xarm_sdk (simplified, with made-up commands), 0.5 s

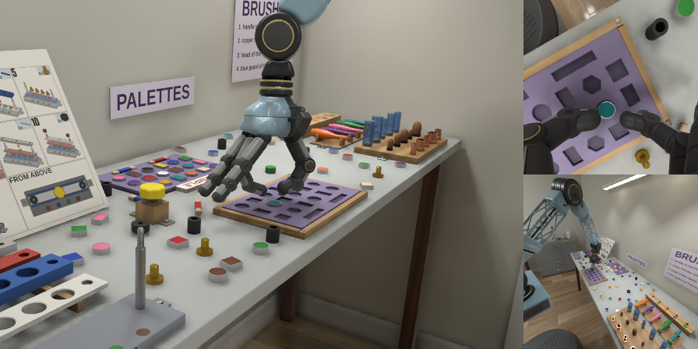R 662 158 32, -6 16 -99, 77 63 6, 23, tips 0 -25 157, 30 118 163, 0 21 160, -30 118 163. Camera 489 1177 375, 18 -94 -29, -98 -21 6
arm.set_servo_cartesian([662.2, 158.2, 32.0, 176.6, -9.2, 129.8])
arm.set_gripper_position(128)
arm.move_thumb(0.0, -24.7, 157.1)
arm.move_index(30.3, 118.1, 162.8)
arm.move_middle(0.0, 21.5, 159.8)
arm.move_ring(-30.3, 118.1, 162.8)

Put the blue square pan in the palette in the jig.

arm.set_servo_cartesian([710.8, 224.3, 83.5, 175.8, -11.9, 111.9])
arm.set_gripper_position(132)
arm.move_thumb(0.0, -24.5, 157.3)
arm.move_index(30.3, 124.5, 157.3)
arm.move_middle(0.0, 21.4, 159.7)
arm.move_ring(-30.3, 124.5, 157.3)
